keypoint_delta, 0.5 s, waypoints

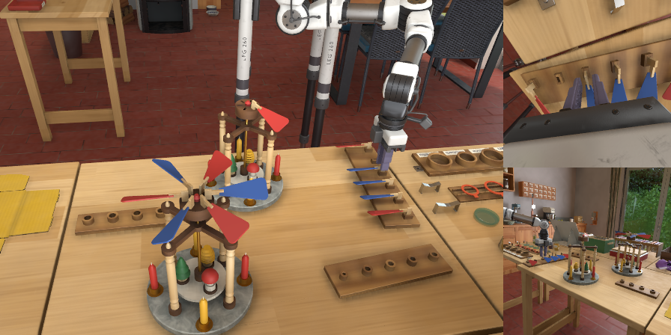R 389 649 922, 6 100 0, 11 0 -99, 20. Base. Camera 703, 3 59 80, 100 -5 0

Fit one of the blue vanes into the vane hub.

R500513500504501479499500519
